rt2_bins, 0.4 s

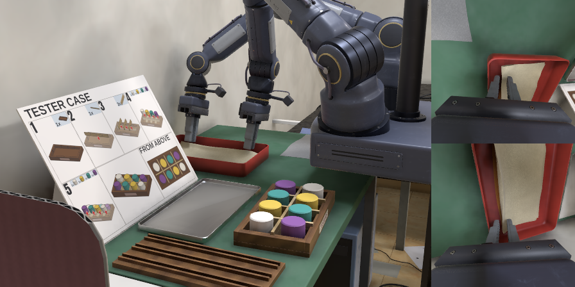R 580 40 42, -2 30 -95, -6 95 30, 16. L 388 27 43, 10 22 -97, -8 97 21, 16. Base. Camera -257 1310 472, 49 -83 -28, -86 -50 -2

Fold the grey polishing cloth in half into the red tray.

0 128 119 147 128 128 128 218 129 120 147 128 128 128 218 128 128 128
